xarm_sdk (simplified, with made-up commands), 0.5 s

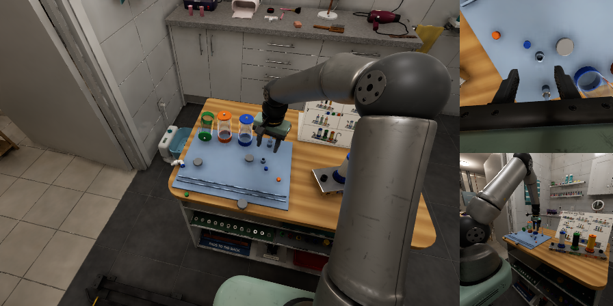R 560 154 112, -1 0 -100, 27 96 0, 52. Base. Camera 8 167 712, 63 14 -77, 22 -98 0
arm.set_servo_cartesian([559.7, 153.9, 111.5, -179.8, -0.3, 164.3])
arm.set_gripper_position(406)
base.move(0.0, 0.0, 0.0)

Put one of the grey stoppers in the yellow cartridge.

arm.set_servo_cartesian([562.1, 214.1, 71.3, -179.9, -0.2, 170.1])
base.move(0.0, -0.2, 0.0)
